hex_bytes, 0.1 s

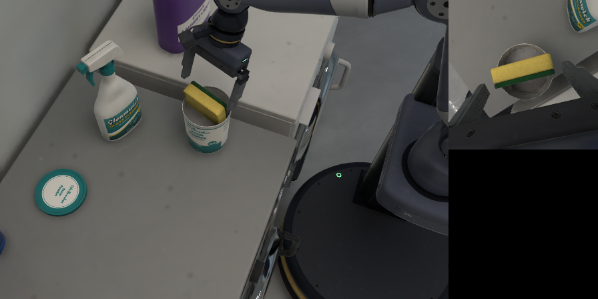R -9 860 630, -21 95 -24, -77 -1 63, 110. Camera 1892, 2 87 49, 100 -2 0

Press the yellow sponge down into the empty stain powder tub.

82B8087EC7E971D8015D7
